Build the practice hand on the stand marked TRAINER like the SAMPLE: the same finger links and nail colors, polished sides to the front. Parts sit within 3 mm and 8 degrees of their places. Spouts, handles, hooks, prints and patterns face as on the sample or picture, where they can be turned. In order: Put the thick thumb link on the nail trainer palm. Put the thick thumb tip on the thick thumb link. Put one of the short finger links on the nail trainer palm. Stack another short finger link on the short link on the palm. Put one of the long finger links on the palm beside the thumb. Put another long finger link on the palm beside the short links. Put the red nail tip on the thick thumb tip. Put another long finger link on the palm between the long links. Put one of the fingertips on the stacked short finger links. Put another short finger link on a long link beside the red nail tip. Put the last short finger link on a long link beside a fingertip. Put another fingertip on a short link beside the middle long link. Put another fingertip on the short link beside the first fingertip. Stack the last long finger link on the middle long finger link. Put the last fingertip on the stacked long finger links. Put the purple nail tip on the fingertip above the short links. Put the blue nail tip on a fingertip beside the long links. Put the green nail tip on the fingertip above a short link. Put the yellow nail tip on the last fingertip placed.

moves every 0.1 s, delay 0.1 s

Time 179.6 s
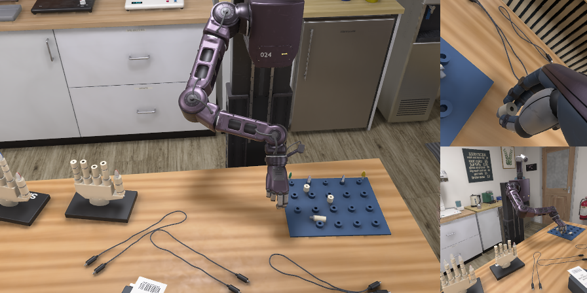C539 R542735473500600500504500400010t513528604i520552605m505550605r492534549l482533544e479683525

R442477503t502515495i499492498m500494498
R442476503t501512496i499493498m500495498r500501499l500501499
R442477503501500500500t501509497i499494498m500496498
R442478503
R442479503r500501499l500501500
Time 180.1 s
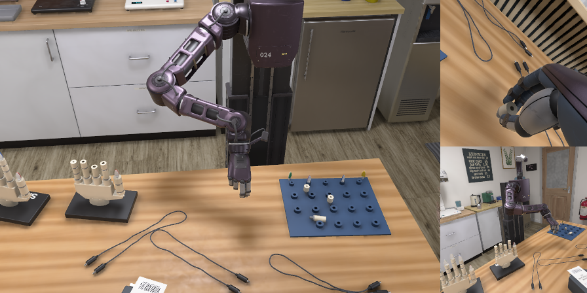C539 R514724474500600501504501400010t513529604i520552605m505550605r492535548l482534543e456673533

R442480502
R441482502e468472530
R441483503500501501500
R440484505499501501500
R441484507
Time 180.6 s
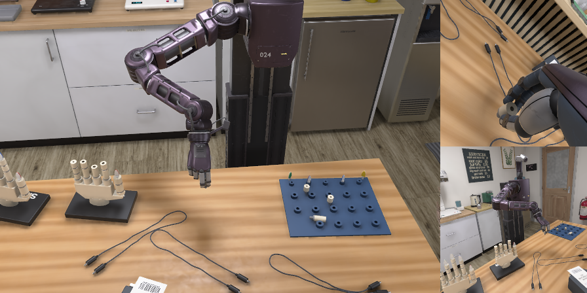C539 R487716475500600501504501400010t513529604i520552605m505550605r492536547l481535543e439661547

R441483508
R441482508t501510496i499494498
R441481508t501512496i499493498m500495498
R441481508
R441481509t501513496i499492498
